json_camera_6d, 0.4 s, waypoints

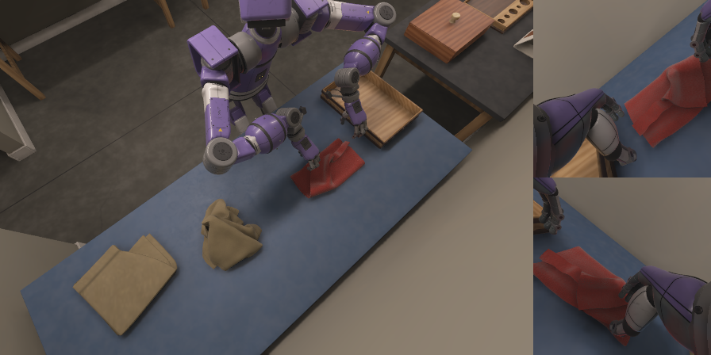R 167 -76 1068, 4 39 92, 70 64 -31, 45, tips 15 17 124, 21 77 126, 4 77 125, -13 78 122. L 348 -206 1111, 3 39 92, -55 -76 34, 64, tips 15 -7 125, 21 -87 126, 4 -87 125, -13 -87 122. Base. Camera 1059, -3 -38 -92
{"right": {"position": [0.167, -0.076, 1.068], "rotation": [0.712, -0.657, 0.250, 0.701, 0.643, -0.308], "gripper": 0.045, "thumb": [0.015, 0.017, 0.124], "index": [0.021, 0.077, 0.126], "middle": [0.004, 0.077, 0.125], "ring": [-0.013, 0.078, 0.122]}, "left": {"position": [0.348, -0.206, 1.111], "rotation": [-0.833, 0.521, -0.187, -0.552, -0.762, 0.338], "gripper": 0.064, "thumb": [0.015, -0.007, 0.125], "index": [0.021, -0.087, 0.126], "middle": [0.004, -0.087, 0.125], "ring": [-0.013, -0.087, 0.122]}, "base": [0.000, 0.000, 0.000]}

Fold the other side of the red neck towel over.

{"right": {"position": [0.187, -0.089, 1.089], "rotation": [0.705, -0.663, 0.253, 0.700, 0.593, -0.398], "gripper": 0.042, "thumb": [0.015, 0.018, 0.124], "index": [0.021, 0.076, 0.125], "middle": [0.004, 0.077, 0.125], "ring": [-0.013, 0.077, 0.122]}, "left": {"position": [0.343, -0.188, 1.114], "rotation": [-0.891, 0.430, -0.146, -0.453, -0.816, 0.358], "gripper": 0.064, "thumb": [0.015, -0.008, 0.124], "index": [0.021, -0.086, 0.126], "middle": [0.004, -0.085, 0.125], "ring": [-0.013, -0.086, 0.122]}, "base": [0.000, 0.000, 0.000]}
